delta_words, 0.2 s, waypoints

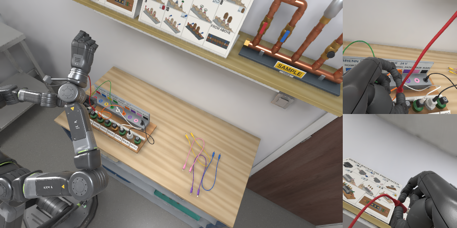R -255 496 646, 20 17 96, 3 -99 16, 1, tips 18 34 106, 19 57 107, 6 45 62, -10 43 56, -22 42 50. L -331 949 639, 72 62 -31, -40 1 -92, 1, tips 17 -34 106, 22 -55 108, 6 -45 63, -10 -43 56, -22 -42 51. Base. Camera 2035, 9 83 56, 99 -10 0

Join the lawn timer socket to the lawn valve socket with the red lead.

R left 1 away 1 tipaway 0 close 1t501504498i501495497m500500501r500500500l500500500 L left 1 away 1 tipaway 0 close 1t501491496i499510493m500500500r500501500l501501501 B505550459
